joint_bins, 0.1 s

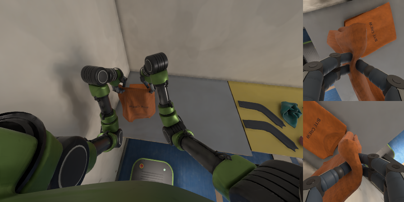R joints -34 35 110 8 -109 165, 528 81 404, 2 -9 -100, -61 -79 5, 3, tips 0 -9 141, 12 12 144, -12 12 145. L joints 10 18 141 23 -108 165, 504 244 413, 23 -2 -97, 91 -36 22, 2, tips 0 10 142, 12 -9 144, -12 -9 144. Torso joints 715. Base. Head 8 56. Camera 109 12 909, 55 8 -83, 14 -99 0

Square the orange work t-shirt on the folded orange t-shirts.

128 128 128 128 128 128 0 128 128 128 128 128 128 128 128 128 128 128 128 128 128 128 0 128 128 128 128 128 128 128 128 128 128 128 128 128 128 128
